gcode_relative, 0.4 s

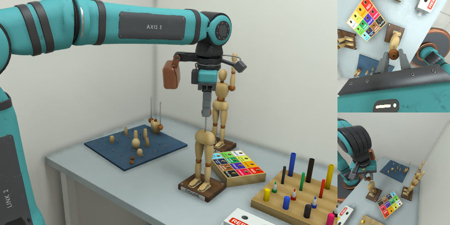R 547 -122 257, 0 0 -100, -85 -52 0, 27. Camera -200 -627 577, 71 61 -34, 66 -75 2

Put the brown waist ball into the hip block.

G91 G1 X-0.4 Y0.5 Z-12.2 A0.0 B0.0 C0.0 S0.0
